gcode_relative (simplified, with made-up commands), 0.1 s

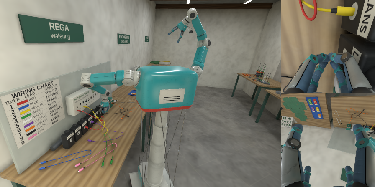R 287 -184 817, 57 28 -77, -26 95 15, 126, tips 0 -73 123, 72 0 123, 0 72 123, -72 0 123. L 343 463 74, 5 8 -100, -30 95 6, 5, tips 0 9 122, 3 0 120, 0 -10 122, -16 0 123. Base. Camera -937 465 777, 89 -26 -36, -26 -96 5

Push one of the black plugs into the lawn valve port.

T2 G91 G1 X-1.1 Y-0.6 Z-0.3 A0.7 B-0.5 C0.4 S0.0
T2 M100 (thumb) 0.0 2.0 2.0
T2 M100 (index) 3.1 0.0 3.9
T2 M100 (middle) 0.0 -3.1 3.1
T2 M100 (ring) -2.1 0.0 3.1
